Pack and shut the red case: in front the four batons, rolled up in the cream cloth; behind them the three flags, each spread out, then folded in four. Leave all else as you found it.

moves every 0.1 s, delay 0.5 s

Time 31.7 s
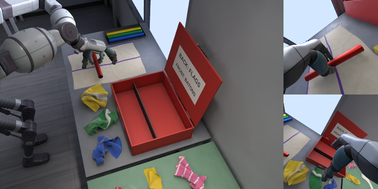C551 R449710470500600501595500532119t521486652i530630654m506630655e357641368 L421799564500600500406500467027t521468653i529421655m506421654e328731649

L499508500
L500508500
L500508500
L500507500
hold
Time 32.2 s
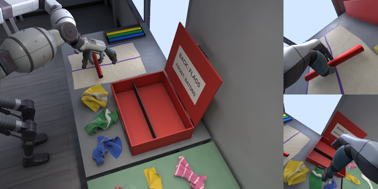C551 R449710470500600501595499532119t521486652i530630654m506630655e357641368 L421800565500600500406500467027t521468653i529421655m506421654e328732649

hold
hold
Lt500490498i500506498m500503499
Lt500497500i500502500m500501500
Lt500501500i500499500m500499500
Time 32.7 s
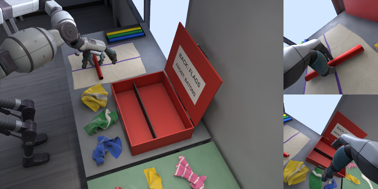C551 R449710470500600501595499532119t521486652i530630654m506630655e357641368 L421804565500600500406500467027t521468653i529421655m506421654e328734649

hold
Li500499500m500499500
Lt500501500i500499500m500499500
Lt500503500i500497500m500497500
Lt500504500m500497500
Lt500502500i500496500m500497500
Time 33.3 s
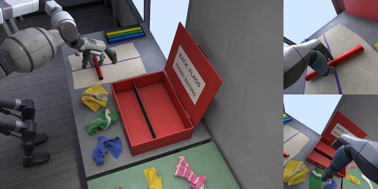C551 R449710470500600501595499532119t521486652i530630654m506630655e357641368 L421804565500600500406500467030t521470653i530420655m505419654e328734649

Lt500499500i500497500m500497500
L500499500t501497500
L500494500
L500489500
L500485500e502490501
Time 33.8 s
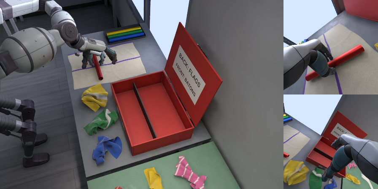C551 R449710470500600501595499532119t521486652i530630654m506630655e357641368 L421804565500600500406500467036t521473653i530416655m505416654e328734649

L499485500
L500482502
L501480505
L502478507
L501480507
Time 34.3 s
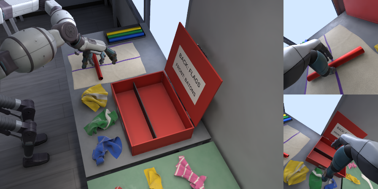C551 R449710470500600501595499532119t521486652i530630654m506630655e357641368 L421801565500600500406500467036t522470653i530414655m505414654e328732649

L501486504e499490503
hold
L500500500
hold
hold
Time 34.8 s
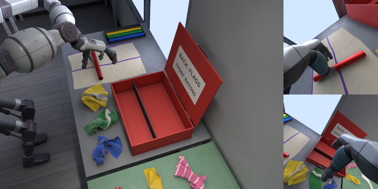C551 R449710470500600501595499532119t521486652i530630654m506630655e357641368 L422791567500600500406500467036t522470653i530414655m505414654e327728651

L504493514500493500500
L509487529500485500500
L514484538500481500500
L515488538500481500500e500492501
L516490538500481500500e502491500
L516492539500480501500
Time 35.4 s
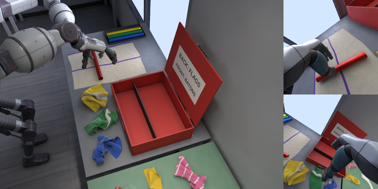C551 R449710470500600501595499532119t521486652i530630654m506630655e357641368 L422789567500600500406500467036t522470653i530414655m505414654e327726651

L516495538500481501500
L516495538500481500500
L516497539500481500500
L517498539500480500500e507497496
L518498539500481500500
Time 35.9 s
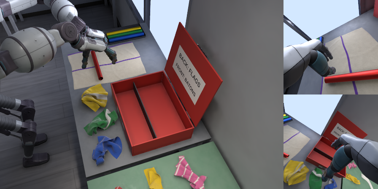C551 R449710470500600501595499532119t521486652i530630654m506630655e357641368 L429783586500600499421499439036t522470653i530414655m505414654e326723652

L518498538500481500500
L517500538500481500500
L517502538501481500500
L517503539501481500500e514499491
L517503538500481500500e515498490
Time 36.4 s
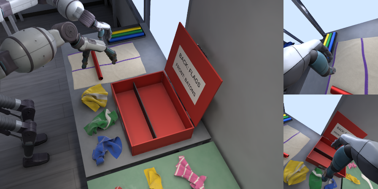C551 R449710470500600500595499532119t521486652i530630654m506630655e357641368 L437781605499600497446497416036t522470653i530414655m505414654e329722651

L518503538500481500500
L518504538500481500500
L518507537501481500500
L517509537501481500500
L517511536501481500500
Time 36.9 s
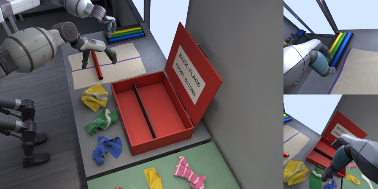C551 R449710470500600500595499532119t521486652i530630654m506630655e357641368 L446782625500600496476496403036t522470653i530414655m505414654e335723647

L517513536500481500500e527502475
L517516535500483500500e528502472
L516519533501486500500e527503470
L514526528501492499500e522508473
L511530522e518510478
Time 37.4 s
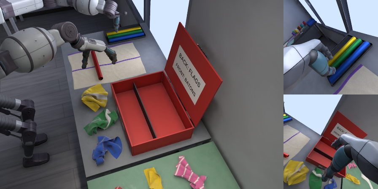C551 R449710470500600500595499532119t521486652i530630654m506630655e357641368 L454785644501600495510495401036t522470653i530414655m505414654e345724638

L506524513
L503515505
L501507501
L500507499501500500500
L500508499
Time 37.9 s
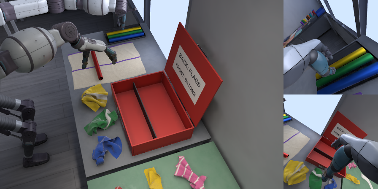C551 R449710470500600500595499532119t521486652i530630654m506630655e357641368 L462794660501600494533494406036t522470653i530414655m505414654e357727624

L500509500
L501509500
L501508500
hold
L499502500t499501500
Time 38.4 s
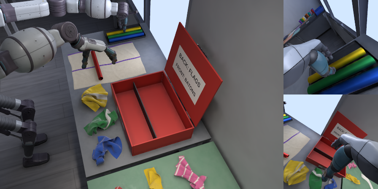C551 R449710470500600501595499532119t521486652i530630654m506630655e357641368 L463801662502600495533495406036t522470653i530414655m505414654e358729622

hold
Lt499500500i500504500m500503500
Li500506500m500504500
Li500506500m500504500
Li500506500m500504500
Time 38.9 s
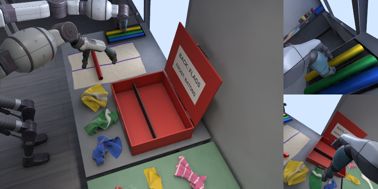C551 R449710470500600501595499532119t521486652i530630654m506630655e357641368 L463804662502600495533495406035t522470653i530414655m505414654e359730621

Li500501500m500504500
Lm500504500
Lt500498500i500503499m500499500
Lt500494499i500507499m501500500
Lt500489498i500509498m501502499
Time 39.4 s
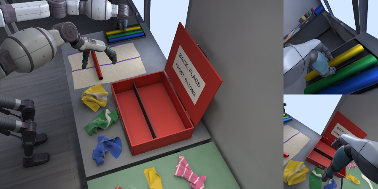C551 R449710470500600501595499532119t521486652i530630654m506630655e357641368 L463804662502600495533495406030t522470653i530420655m505418654e358731621

Lt501487497i500510497m500504498
Li500509497m500503499
hold
hold
hold
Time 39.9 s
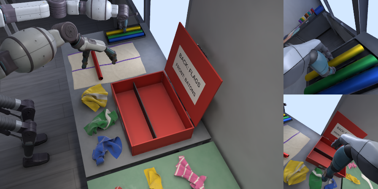C551 R449710470500600501595499532119t521486652i530630654m506630655e357641368 L463804662502600495533495406028t522470653i530422655m506420654e358731621

L500497500
L500493500
L501489500
L500488500
L500481500
L500474498500502500500
L500471488500508500500
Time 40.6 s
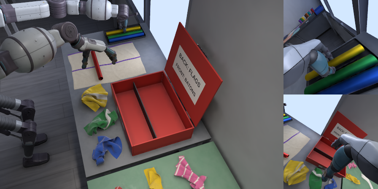C551 R449710470500600501595499532119t521486652i530630654m506630655e357641368 L463803662502600495533495406027t522469653i530422655m506420654e358730622

L497475476500514500500e480489526
L494481467500518500500e475491529
L491484464499519500500
L490488462499520501500
L491490462499520501500
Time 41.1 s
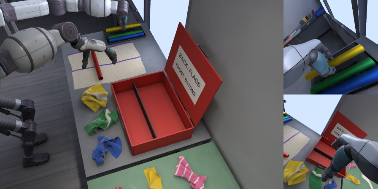C551 R449710470500600501595499532119t521486652i530630654m506630655e357641368 L463793661502600495529495404027t522469653i530422655m506420654e356726626

L490493462499519500500
L489494462499519500500e484497515
L489495461499519500500e485496513
L489495461499520501500
L488497461499520501500
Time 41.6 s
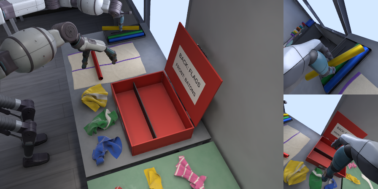C551 R449710470500600501595499532119t521486652i530630654m506630655e357641368 L459785643500600496497496400027t522469653i530422655m506420654e345723638

L488499462499519501500
L488500461498519500500
L488500462498519500500e490498508
L488501462499519500500
L488502462499519501500
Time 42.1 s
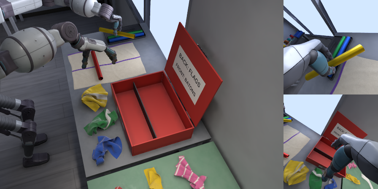C551 R449710470500600501595499532119t521486652i530630654m506630655e357641368 L453783624498600496464496407027t522469653i530422655m506420654e338723644

L488504462499519501500
L487505462499520500500
L487507462499520500500e495502503
L487508463499519500500e497501502
L488510463499519501500e499502500
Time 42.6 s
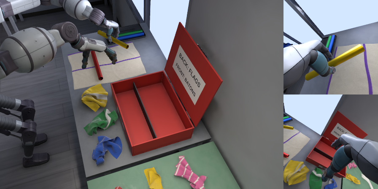C551 R449710470500600501595499532119t521486652i530630654m506630655e357641368 L447783604497600497436495424027t522469653i530422655m506420654e334723647

L487513464499519501500e498507500
L488516465499517500500e500508498
L488521467499514500500e502509497
L490525472500508500500
L491528478500503500500
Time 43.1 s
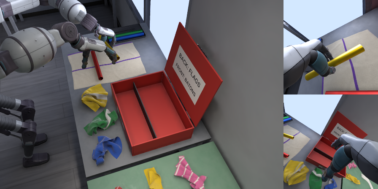C551 R449710470500600500595500532119t521486652i530630654m506630655e357641368 L441787586495600498414495449027t522469653i530422655m506420654e332724648

L494520487
L498508495499500500500
hold
hold
hold
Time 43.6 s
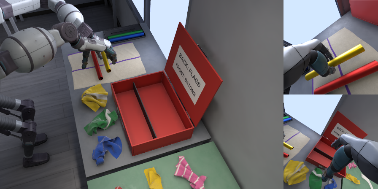C551 R449710470500600500595499532119t521486652i530630654m506630655e357641368 L435798570495600499406495468027t522469653i530422655m506420654e333730646

L500503500
L500507500
L500509500
L500508501
L500507501t502487498
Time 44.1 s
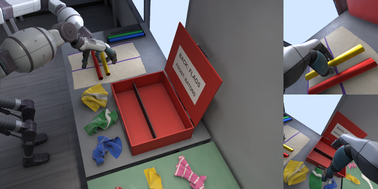C551 R449710470500600501595499532119t521486652i530630654m506630655e357641368 L434800569495600498406495468027t522469653i530422655m506420654e333731646

L500508500t502491498i500506498m500502499
Lt501497500i500502500m500501500
Lt500501500i500499500m500499500
hold
Lt499501500m500499500
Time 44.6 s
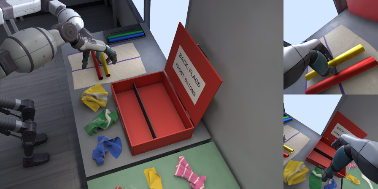C551 R449710470500600501595499532119t521486652i530630654m506630655e357641368 L434803569495600498406494468027t522469653i530422655m506420654e333733645

Li500499500m500499500
Lt500503500i500497500m500497500
Li500497500m500497500
Li500497500m500496500
Lt500499500i500496500
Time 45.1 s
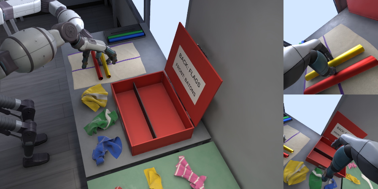C551 R449710470500600501595499532119t521486652i530630654m506630655e357641368 L435805569495600498406494468031t522471654i530420655m506419654e333734645

L500500501500500501500t500497500
L501499501498500507500
L502497501495500514500e512489494
L504496501494500518500
L504495501494500519500
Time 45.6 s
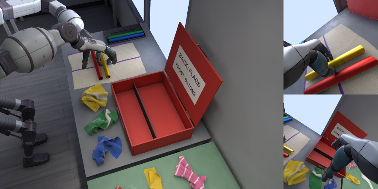C551 R449710470500600501595499532119t521486652i530630654m506630655e357641368 L435805569495600498406494468038t522473654i530416655m506415654e333734645

L503497500493500520500
L503496501493500518500
L500497500495500513500
L496498499498500507500
L494499498499500503500
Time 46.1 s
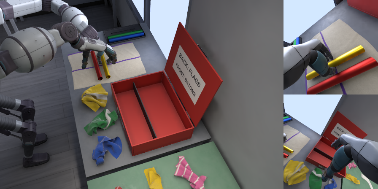C551 R449710470500600500595499532119t521486652i530630654m506630655e357641368 L435804569473596491409472469036t522471654i530414655m506414654e338731642

L493499498499500503500
L494499498499500503500e501497500
L494500498499500503500
L494500497499500503500
L494500498
